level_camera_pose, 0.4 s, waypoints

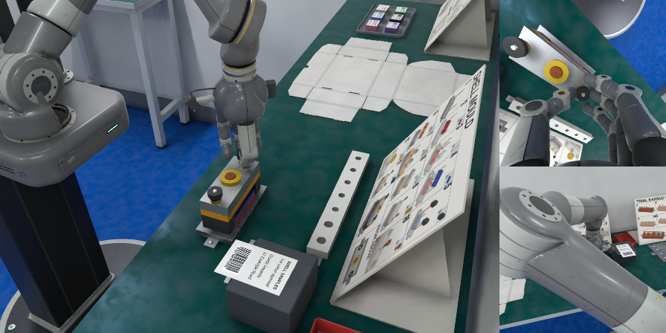R -38 556 766, -2 100 7, -21 -8 97, 21, tips 0 -22 176, 30 8 175, 0 22 179, -30 11 175. Camera 670, -3 61 79, 100 5 0
R491639441498600507479492597021t500500500i500500500m500500500r500500500

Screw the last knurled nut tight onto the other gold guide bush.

R491639442500600508491492599006t500511497i500501500m500484494r500502501
